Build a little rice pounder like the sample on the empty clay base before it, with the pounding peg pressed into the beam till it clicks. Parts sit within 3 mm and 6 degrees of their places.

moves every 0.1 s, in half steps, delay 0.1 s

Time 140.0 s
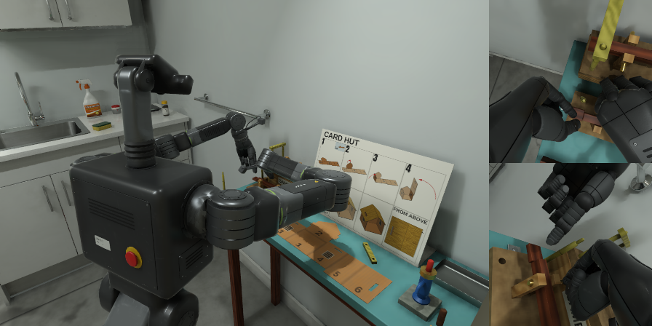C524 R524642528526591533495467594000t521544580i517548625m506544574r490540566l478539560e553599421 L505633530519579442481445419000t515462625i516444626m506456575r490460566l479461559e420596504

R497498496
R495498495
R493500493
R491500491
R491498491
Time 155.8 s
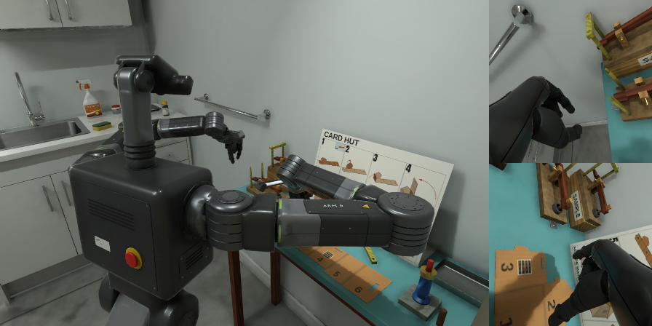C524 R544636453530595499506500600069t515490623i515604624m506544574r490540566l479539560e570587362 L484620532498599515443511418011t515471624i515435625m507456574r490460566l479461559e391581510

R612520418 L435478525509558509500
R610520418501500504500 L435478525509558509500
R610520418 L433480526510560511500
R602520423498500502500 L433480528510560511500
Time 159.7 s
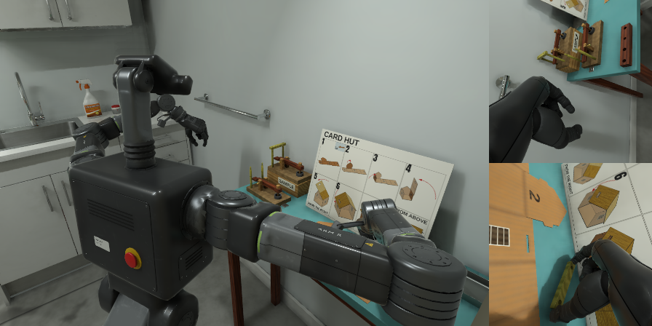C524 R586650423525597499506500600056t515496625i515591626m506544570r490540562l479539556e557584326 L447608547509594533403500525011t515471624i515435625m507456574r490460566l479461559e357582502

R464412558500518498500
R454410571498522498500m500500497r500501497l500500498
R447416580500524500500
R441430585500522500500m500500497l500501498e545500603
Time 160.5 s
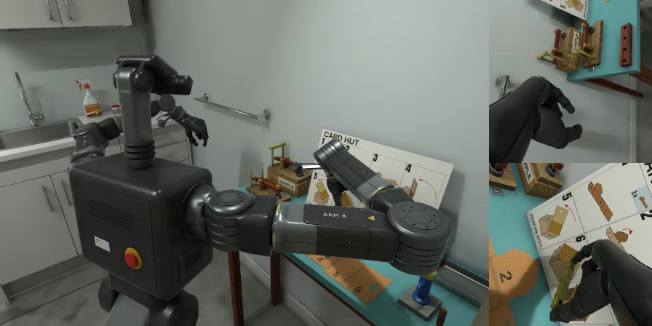C524 R567624450524597492532500595056t515497625i515592626m506545564r490541557l479540552e569584355 L447608547509594533403500525011t515471624i515435625m507456574r490460566l479461559e357582502

R411486601500524500500
R411490601500524500500e483484664
R411492599500522498500e468482658
R411492599500522498500e451486656
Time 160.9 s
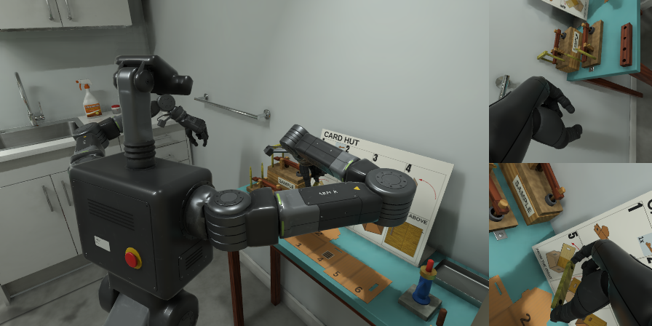C524 R551621470522597488547501588057t514497625i516592626m506546563r490543556l478541551e569582386 L447608548509594533403500525011t515471624i515435625m507456574r490460566l479461559e357582502

R409494600500522500500t501508501i500492500l500501500e438490648
R409492602502524500500e423488642
R409492602502524500500e412488632
R413492599502522500500
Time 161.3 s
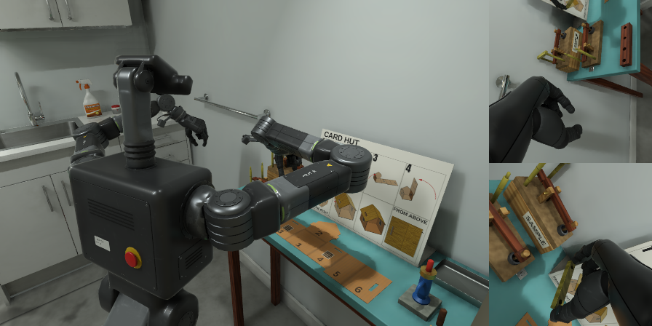C524 R533620490520597484560501580057t515497625i515591626m506546563r490543556l478542551e558579416 L447608548509594533403500525011t515471624i515435625m507456574r490460566l479461559e357582502

R415492601502522500500
R422494602502522500500
R436496604502522500500
R448500600502520500500
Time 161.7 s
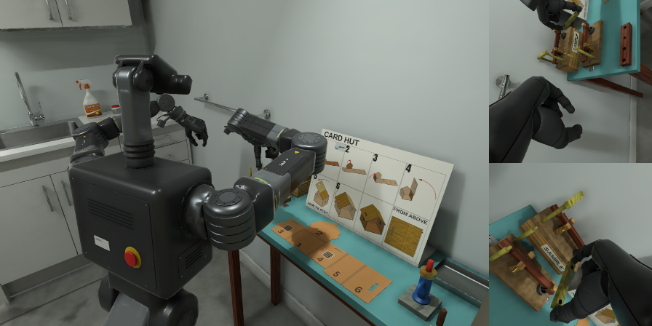C524 R516619510518597481572501569057t515497625i515592625m506546563r490543556l478542551e537578438 L447608548509594533403500525011t515471624i515435625m507456574r490460566l479461559e357581502

R462506588502518500500
R475508564502512500500
R487508538502508498500
R496506517
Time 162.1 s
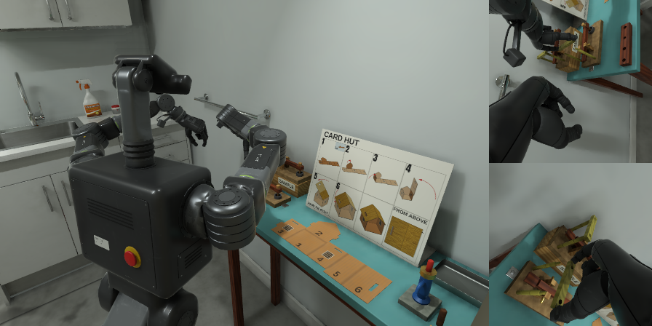C524 R507620527515596478580501560057t515497625i515592625m506546563r490543556l478542551e513578450 L447608548509594533403501525011t515471624i515435625m507456574r490460566l479461559e357581502

R501502504
hold
hold
hold
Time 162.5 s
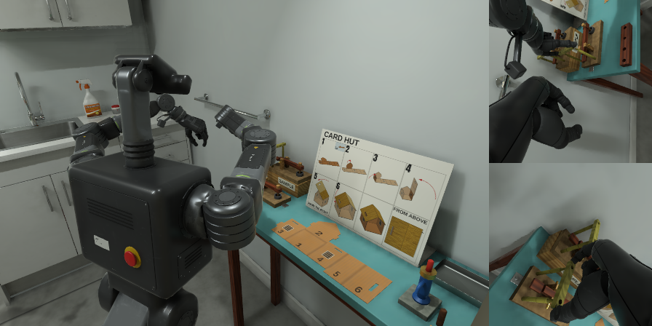C524 R507621530515596478581500558057t515497625i515592625m506546563r490543556l478542551e508579451 L447608548509594533403500525011t515471624i515435625m507456574r490460566l479461559e357581502

hold
hold
R503498495
hold
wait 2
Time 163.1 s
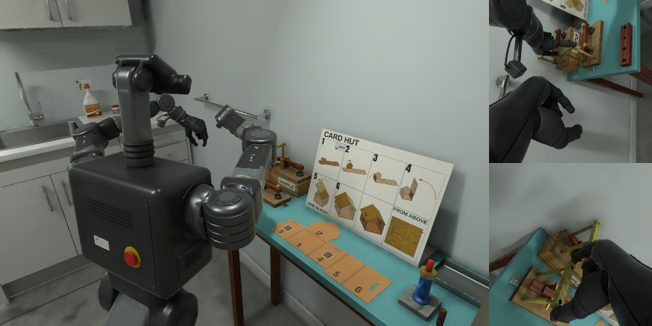C524 R507621530515596479581500558057t515497625i515592625m506546563r490543556l478542551e509579451 L447608548509594533403501525011t515471624i515435625m507456574r490460566l479461559e357581502

R499500496502500502500
R499504496
R501508496502500502500
R503510495502500502500
R503510495
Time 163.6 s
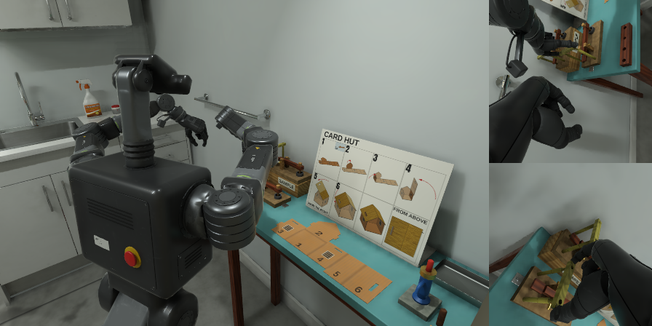C524 R507622530515597480581500558057t515497625i515592625m506546563r490543556l478542551e510580451 L447608548509594533403501525011t515471624i515435625m507456574r490460566l479461559e357581502

R501508496
R499506496
R499504496
R499502496
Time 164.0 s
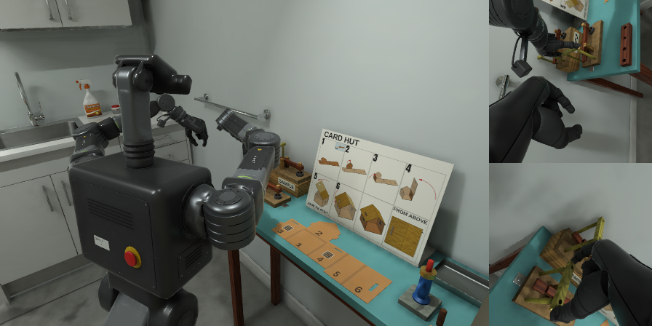C524 R507624530514597480581500558057t515497625i515592625m506546563r490543556l478542551e511581451 L447608548509594533403501525011t515471624i515435625m507456574r490460566l479461559e357581502

hold
hold
hold
R502502498
R502506498
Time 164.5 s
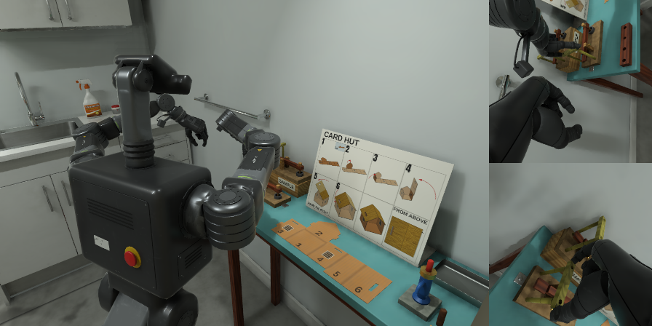C524 R507625530514597480581500558057t515497625i515592625m506546563r490543556l478542551e511581451 L447608548509594533403501525011t515471624i515435625m507456574r490460566l479461559e357581502

R501508496e498500500
R499508496e498498500
hold
hold
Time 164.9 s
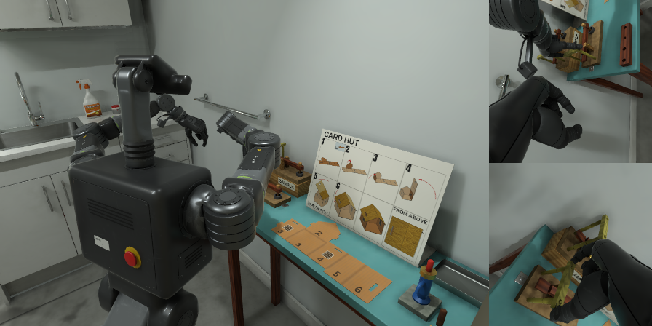C524 R507627530514597480581500558057t515497625i515592625m506546563r490543556l478542551e511581451 L447608548509594533403501525011t515471624i515435625m507456574r490460566l479461559e357582502

hold
hold
Rt501506501i500494501
Rt500502500i500498500
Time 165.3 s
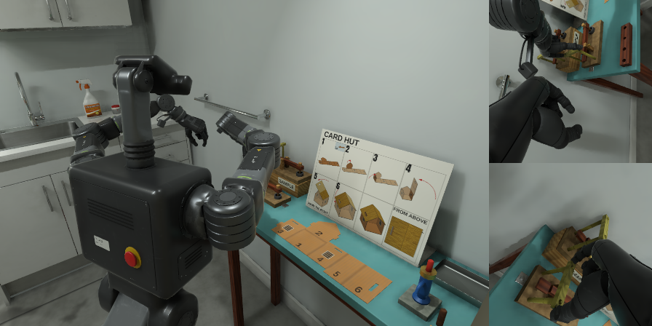C524 R507627530514597480581500558057t515497625i515592625m506546563r490543556l478542551e511581451 L447608548509594533403501525011t515471624i515435625m507456574r490460566l479461559e357582502

Rt500499500i500501500
Rt500499500i500501500
Rt500498500i500502500
Rt500498500i500502500
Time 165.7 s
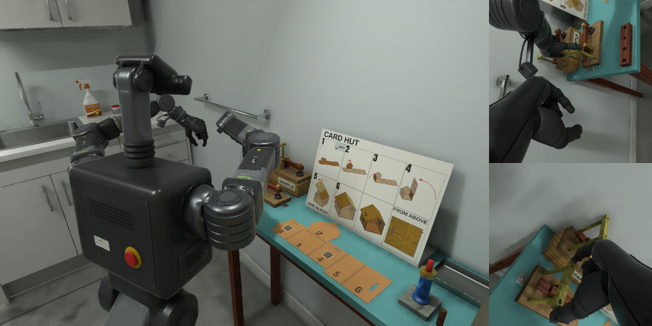C524 R507627530514597480581500558059t515495625i515594625m506546563r490543556l478542551e511581451 L447608548509594533403501525011t515471624i515435625m507456574r490460566l479461559e357582502

Rt500495499i500506500m500499502r500499501l500499501
Rt500495499i500509499m500498506r500499502
Rt500497499m500498507r500498506l501498505
Rt499500500m500499507r500499504l501499503
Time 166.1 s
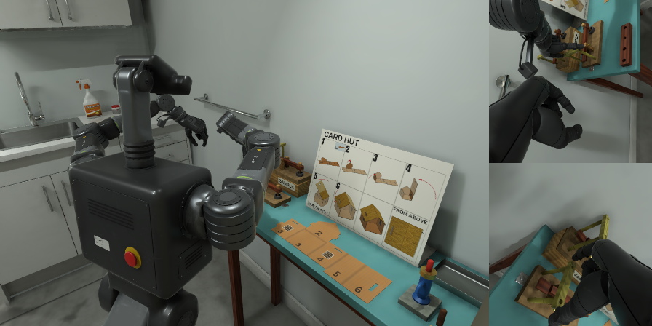C524 R507627530514597480581500558068t515490624i515602625m506544567r490542557l478541552e511581451 L447608548509594533403501525011t515471624i515435625m507456574r490460566l479461559e357582502

Rt500501500m500500505r500499507l501499506
Rm500500504r500499505
Rr500499503l500499504
Rr500500501
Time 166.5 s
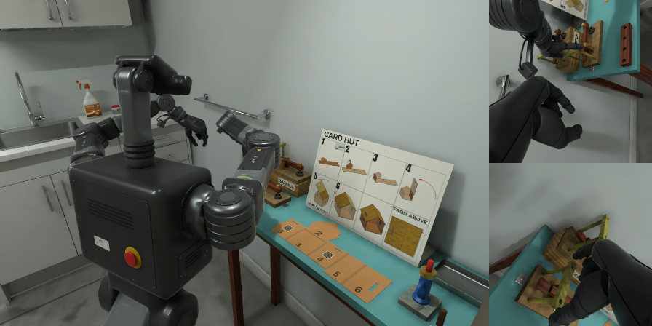C524 R507627530514597480581500558067t515491624i515603624m506543574r490540565l479539559e511581451 L447608548509594533403501525011t515471624i515435625m507456574r490460566l479461559e357582502

Rr500500501
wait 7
R501492496
R499482496
R495468491
R484456484
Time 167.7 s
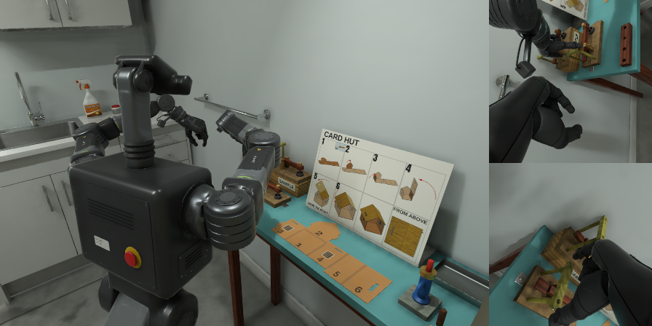C524 R507625530514597480581500558068t515491624i515603624m506543574r490540566l478539560e511581451 L447608548509594533403501525011t515471624i515435625m507456574r490460566l479461559e357582502

R461444467
R439438454e499454494
R428440446e495444493
R434450447e489444493
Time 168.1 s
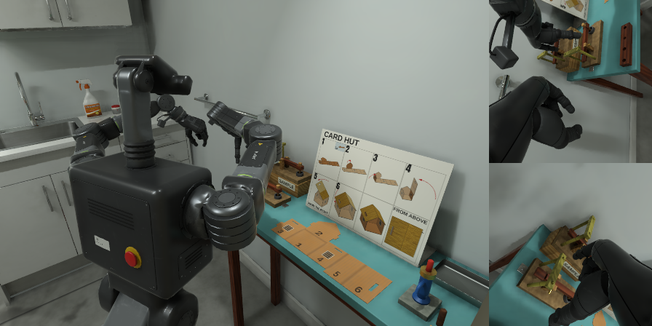C524 R498615524514597481581500559068t515491624i515603624m506543574r490540566l478539560e512575450 L447608548509594533403501525011t515471624i515435625m507456574r490460566l479461559e357582502

R450464459e489460493
R468476472e488472498
R486488486e492484497
hold
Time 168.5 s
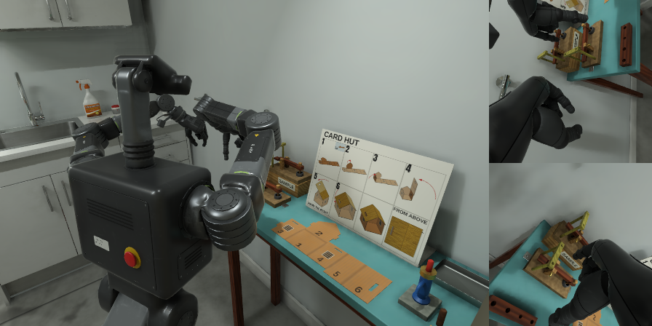C524 R489608517514597481581500558068t515491624i515603624m506543574r490540566l478539560e511566449 L447608548509594533403501525011t515471624i515435625m507456574r490460566l479461559e357582502

hold
hold
hold
hold
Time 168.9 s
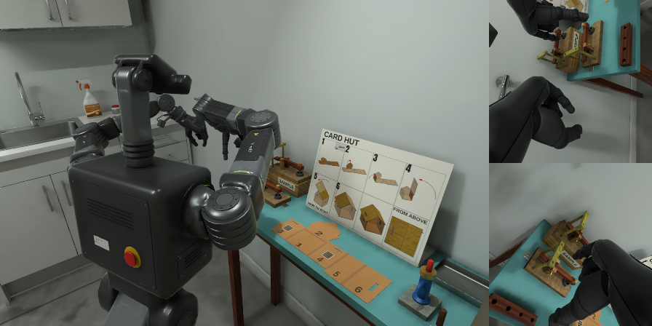C524 R489608517514597480581500558068t515491624i515603624m506543574r490540566l478539560e510565448 L447608548509594533403501525011t515471624i515435625m507456574r490460566l479461559e357581502

hold
hold
hold
hold
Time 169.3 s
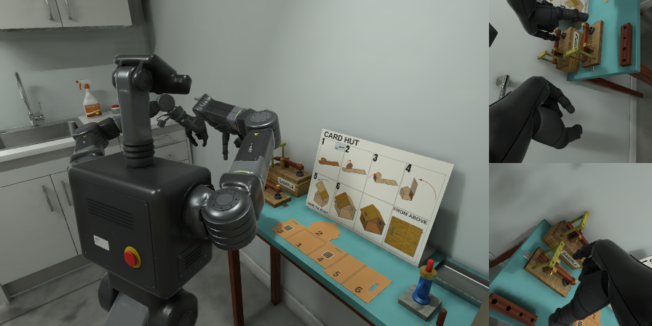C524 R489608517514597480581500558068t515491624i515603624m506543574r490540566l478539560e510565448 L447608548509594533403501525011t515471624i515435625m507456574r490460566l479461559e357581502

hold
hold
hold
hold
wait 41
done
